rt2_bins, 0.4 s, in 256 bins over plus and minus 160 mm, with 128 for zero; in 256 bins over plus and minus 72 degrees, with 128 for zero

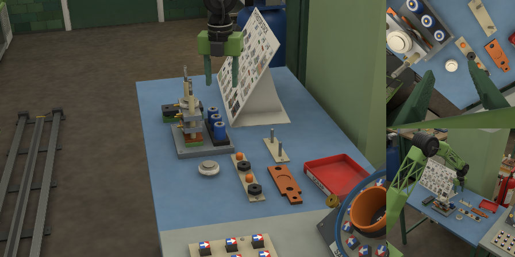R 848 -87 226, 0 0 -100, 90 -43 0, 60. Base. Camera 592 -1401 793, 11 88 -46, 99 -16 -5

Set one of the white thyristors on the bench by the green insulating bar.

0 86 186 150 128 129 114 108 128 128 128
